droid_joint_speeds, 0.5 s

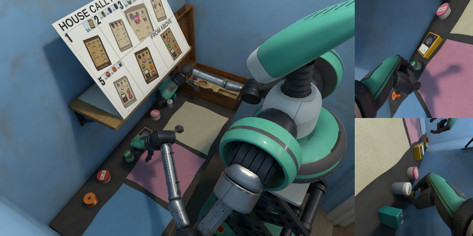R joints 40 10 -19 71 61 -66 -106, 631 -59 32, 59 17 -79, -20 98 6, 5, tips 15 33 124, 15 62 125, 7 45 63, -10 41 57, -22 41 52. L joints 9 48 -15 132 20 -82 24, 445 261 86, 4 26 -96, -99 16 1, 18, tips 15 -24 124, 15 -70 125, 6 -43 74, -10 -40 66, -21 -39 60. Torso joints 235. Base. Camera 7 572 912, 41 -51 -76, -80 -60 -3

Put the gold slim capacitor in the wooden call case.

[0.00, 0.04, -0.03, 0.07, 0.02, -0.02, 0.07, 1.00, 0.000, 0.000, 0.000, 0.000, 0.000, 0.000, 0.000, 0.000, 0.000, -0.002, 0.001, -0.002, -0.001, 0.002, -0.002, 0.00, 0.00, 0.00, 0.00, 0.00, 0.00, 0.00, 0.81, 0.000, 0.000, 0.000, 0.000, 0.000, 0.000, 0.000, 0.000, 0.000, 0.000, 0.000, 0.000, 0.000, 0.000, 0.000, -0.001, 0.000, 0.000, 0.000]
